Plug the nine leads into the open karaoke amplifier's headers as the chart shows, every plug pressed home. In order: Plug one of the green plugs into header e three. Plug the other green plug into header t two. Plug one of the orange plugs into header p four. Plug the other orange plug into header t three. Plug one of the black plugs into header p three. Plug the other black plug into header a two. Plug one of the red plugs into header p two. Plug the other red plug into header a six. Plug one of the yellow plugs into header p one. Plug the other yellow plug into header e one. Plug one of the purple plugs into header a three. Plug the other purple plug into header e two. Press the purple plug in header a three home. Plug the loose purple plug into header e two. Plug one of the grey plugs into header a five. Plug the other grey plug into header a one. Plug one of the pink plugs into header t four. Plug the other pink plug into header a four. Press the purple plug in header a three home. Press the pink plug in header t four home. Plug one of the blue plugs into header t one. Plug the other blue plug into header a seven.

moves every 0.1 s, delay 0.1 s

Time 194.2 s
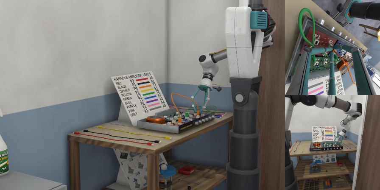C509 R583619834470583452455444430006t500494696i510502699m489503699e661516810

R502504500t500513494i467485484m532485484
R502505500500502500500t500512495m532484484
hold
R501505499i467486484
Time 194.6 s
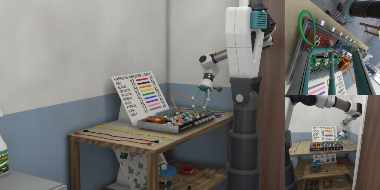C509 R583620835469583453453444432002t500499694i510501699m489503699e662516810

R501505498
R502505498
R502505498
hold
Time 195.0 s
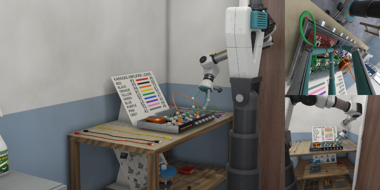C509 R583620835469583453453443432002t500500693i510501699m489503699e661516809

R501504498
hold
hold
Rt500505499i467489485m532488485
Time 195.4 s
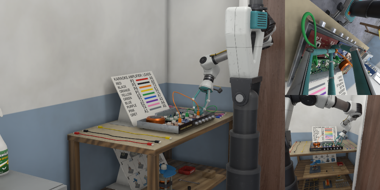C509 R583621835469582453453443432003t500505691i509497698m491499698e661516809

hold
hold
Rt500505498i466489484m533487485
R500500498t500502500i477497490m528489487
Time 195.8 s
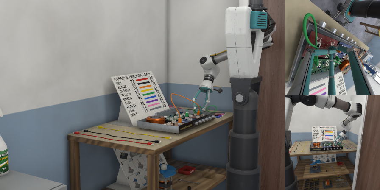C509 R583622835469583453453444432006t500510690i495487692m497498696e661516809

Rt500495504i488504498m519493493
Rt500490506i495507501m512497496
Rt500491506i493507501m513496496
Rt500492505i492506499
